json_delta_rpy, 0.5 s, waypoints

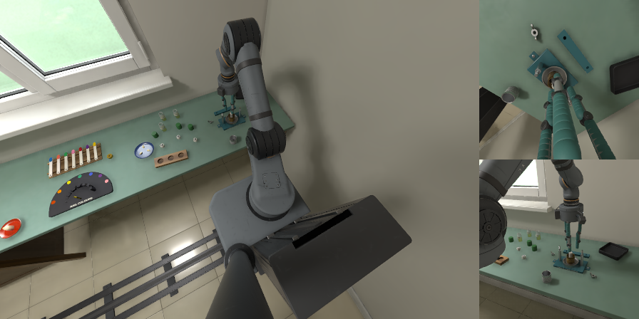R 616 -107 100, 0 0 -100, 100 0 0, 37. Base. Camera -6 141 800, 39 -19 -90, -44 -90 0

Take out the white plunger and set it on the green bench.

{"arm": {"position": {"x": -13.9, "y": -0.2, "z": -26.7}, "rotation": {"roll": 0.1, "pitch": 0.5, "yaw": 0.0}, "grip": 0.20}, "base": {"forward": 0.0, "left": 0.2, "turn_left": 0.0}}
